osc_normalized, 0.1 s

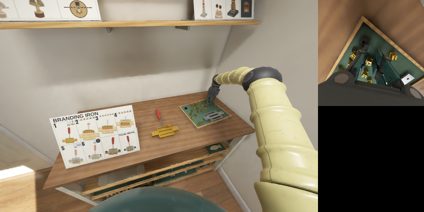R 991 -426 36, -1 0 -100, -69 -72 0, 19. Base. Camera 136 5 664, 77 6 -64, 7 -100 0

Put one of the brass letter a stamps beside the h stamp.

[0.000, 0.002, 0.000, 0.000, 0.000, 0.000, 1.00, 0.000, 0.000, 0.000]
